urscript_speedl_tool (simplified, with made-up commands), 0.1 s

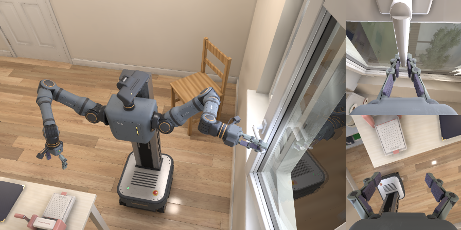R -651 1258 730, -14 96 -24, -87 -1 49, 106. L 334 858 565, 90 8 -43, 9 -100 0, 15. Camera 2246, -1 76 65, 100 1 0

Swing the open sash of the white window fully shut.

right: speedl(in_tool([0.000, 0.000, 0.000, 0.00, 0.00, 0.00]), a=5)
right: rq_move(0)
left: speedl(in_tool([0.021, 0.008, 0.030, -0.01, -0.09, 0.01]), a=5)
left: rq_move(255)
